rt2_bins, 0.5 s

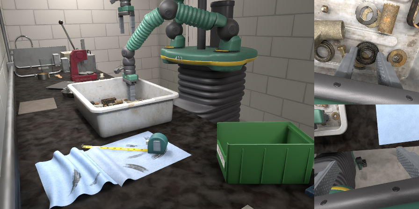R 299 -364 392, 0 0 -100, 0 -100 0, 110. L 422 -170 29, 0 0 -100, -18 -98 0, 36. Base. Camera 1120 968 420, -58 -75 -31, -78 62 -3

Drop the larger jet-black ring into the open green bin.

0 128 128 128 128 128 128 0 128 128 124 128 128 128 172 128 128 128
